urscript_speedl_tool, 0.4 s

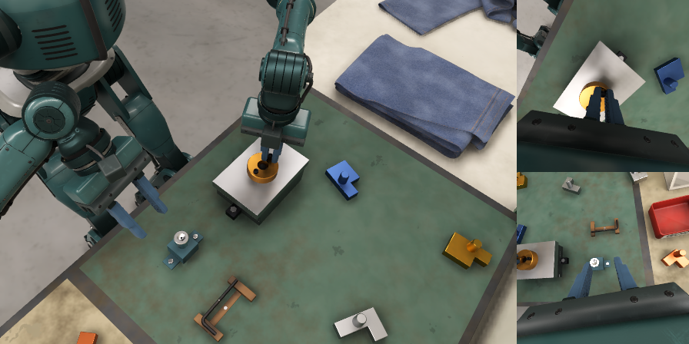R -125 593 289, 50 81 -30, -52 0 -85, 40. L 71 653 459, 0 100 -1, 97 -1 -23, 9. Base. Camera 746, 6 84 54, 100 -7 0

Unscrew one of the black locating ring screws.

speedl(in_tool([0.000, 0.000, 0.000, 0.00, 0.00, 0.00]), a=5) # right
rq_move(163) # right
speedl(in_tool([0.000, 0.001, 0.000, -0.01, 0.00, -2.23]), a=5) # left
rq_move(255) # left
set_base([0.000, 0.000, 0.000])
